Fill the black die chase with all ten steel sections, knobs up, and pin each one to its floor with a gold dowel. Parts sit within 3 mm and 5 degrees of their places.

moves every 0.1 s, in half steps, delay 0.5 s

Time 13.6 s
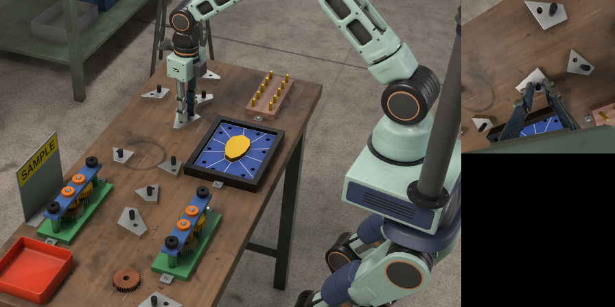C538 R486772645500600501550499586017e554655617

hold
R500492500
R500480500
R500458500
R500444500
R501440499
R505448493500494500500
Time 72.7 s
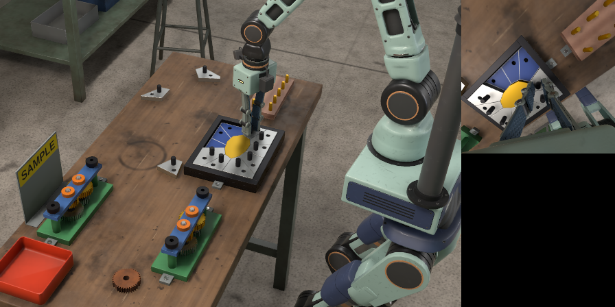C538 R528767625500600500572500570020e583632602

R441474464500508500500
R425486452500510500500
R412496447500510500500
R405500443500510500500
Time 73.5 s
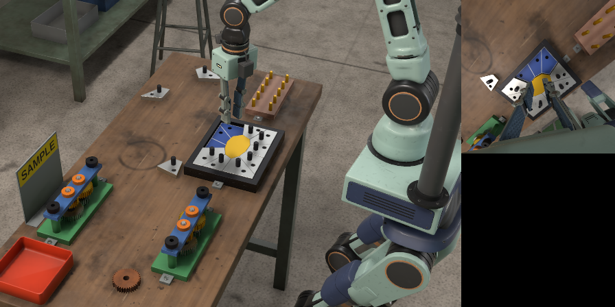C538 R510752614499600501577500564025e580632598

R441530464
R463530477500504503500
R482522489
R495512497
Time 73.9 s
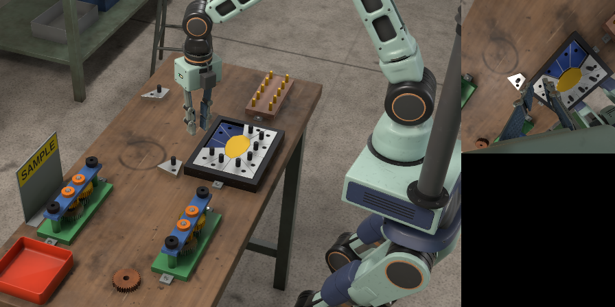C538 R489753601500600501582500557025e565640596

R497504500
hold
hold
hold
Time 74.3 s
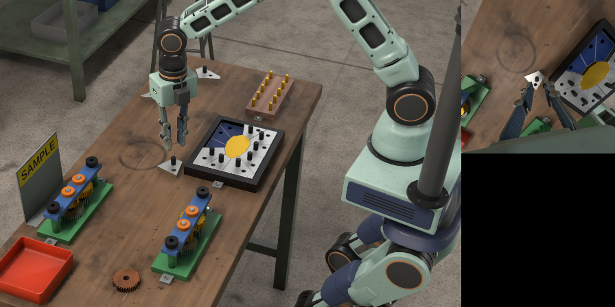C538 R480759595500600501584500554025e556646594

R501508501
R501520501
R500530500
R500536500501500499500
R500536500
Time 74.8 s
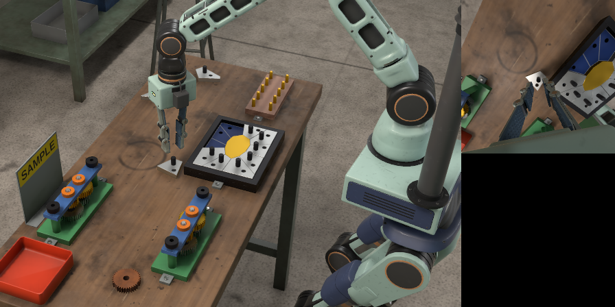C538 R479760595499600500584501554025e556646594

R499530499
R500522500
R500514500
R500508500
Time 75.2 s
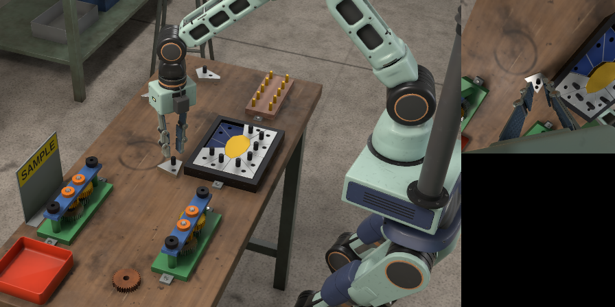C538 R480766596500600501584500554025e553648594

hold
hold
R500498500500500500475
hold
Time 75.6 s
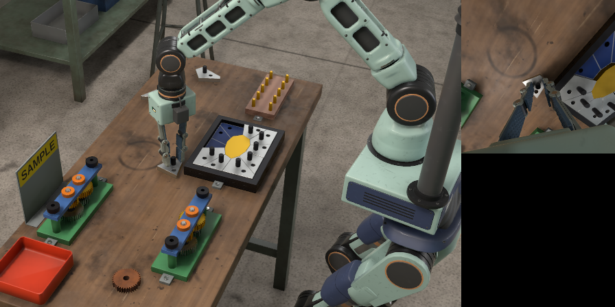C538 R480771596500600501584500554025e551650594

hold
hold
hold
hold
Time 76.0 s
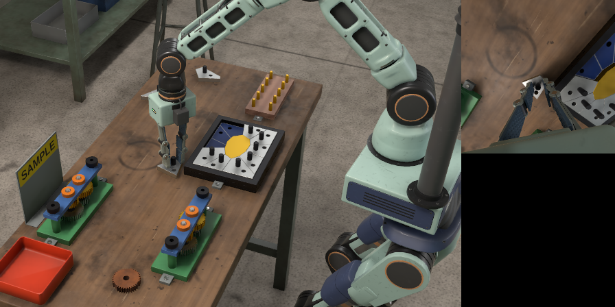C538 R480771596500600501584500554024e551650594

hold
hold
R500492500
R500480500
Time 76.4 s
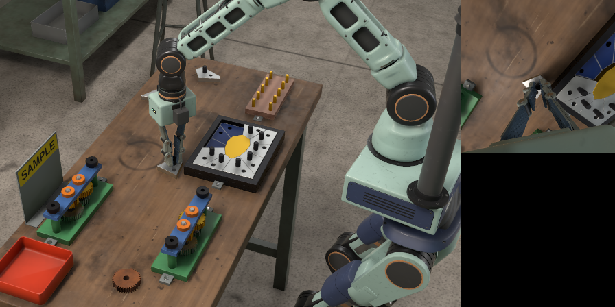C538 R480771596500600501584500554012e551650594

R500458500499502501500
R503442500500506500500e527478506
R512436508500516500500e532474503
R522442515500528500500
R534458523499546499500
R545476529500562500500
R552490534500572500500
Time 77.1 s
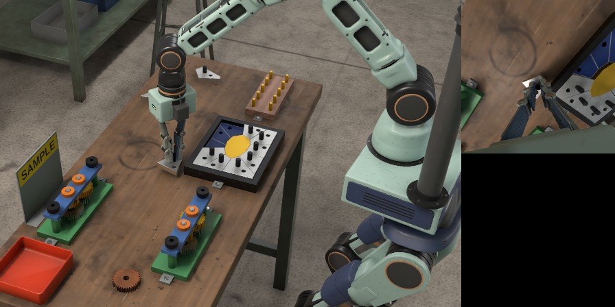C538 R480765596499600501585500553012e555647595

R555496534500576500500
R555500537500576497500
R553500535500574497500
R551504532500570500500
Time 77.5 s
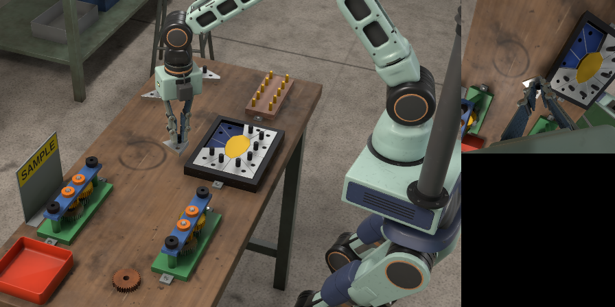C538 R486755599500600501596500528012e563641594

R545510529500562500500
R533522522500546500500
R521532514501530499500
R511528506501514499500
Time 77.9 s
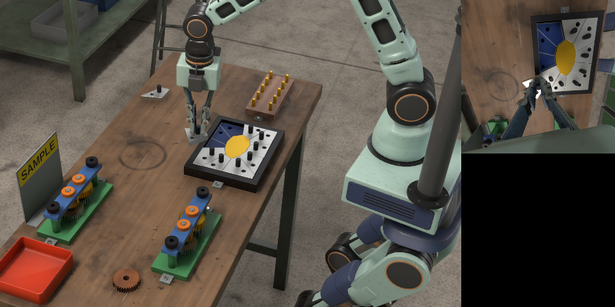C538 R498754607500600501596500471012e570636592

R504518502
R500506500500500500500
hold
hold
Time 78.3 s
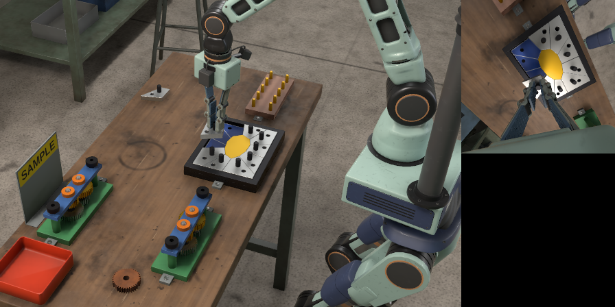C538 R506758613500600500576500435012e572635592

R500502500
R500506500499500501500
R501510501
R501510501
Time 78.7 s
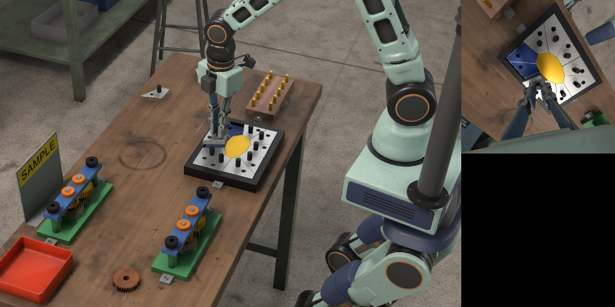C538 R507762613501600501573500432012e571636592

R500512500
R500514500
R501514499
R501512499
